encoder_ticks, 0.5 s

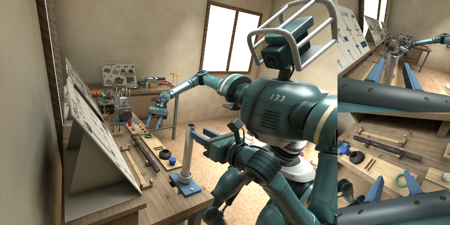R joints 57 99 -79 108 -41 34 -69, 417 -400 73, 54 54 -65, 69 -72 -1, 49. L joints 20 16 -8 123 -90 70 -36, 404 31 239, 17 -99 -4, -99 -17 0, 44. Torso joints 310. Base. Camera 722 462 488, -40 -86 -33, -91 40 7
2692,3174,1147,3274,1577,2438,1267,49,2280,2232,1956,3450,1027,2849,1639,44,310,0,0,2048

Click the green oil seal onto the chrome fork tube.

2683,3177,1152,3244,1604,2451,1241,49,2278,2221,1959,3451,1018,2857,1640,44,310,0,0,2048
